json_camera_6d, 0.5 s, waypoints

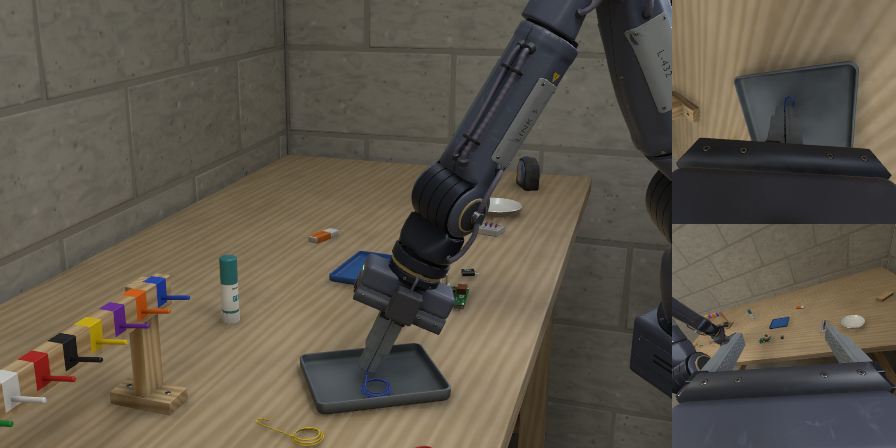R 634 -252 1301, -96 16 21, 20 -5 98, 110. L 42 166 1028, -40 87 30, 92 39 8, 0. Camera 491, -1 -95 -30
{"right": {"position": [0.634, -0.252, 1.301], "rotation": [-0.172, -0.985, -0.018, 0.200, -0.053, 0.978], "gripper": 0.110}, "left": {"position": [0.042, 0.166, 1.028], "rotation": [0.052, -0.306, 0.951, 0.917, 0.392, 0.075], "gripper": 0.000}}

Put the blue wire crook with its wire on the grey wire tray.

{"right": {"position": [0.634, -0.252, 1.301], "rotation": [-0.171, -0.985, -0.018, 0.199, -0.052, 0.979], "gripper": 0.110}, "left": {"position": [0.042, 0.167, 1.028], "rotation": [0.052, -0.306, 0.950, 0.917, 0.391, 0.076], "gripper": 0.013}}
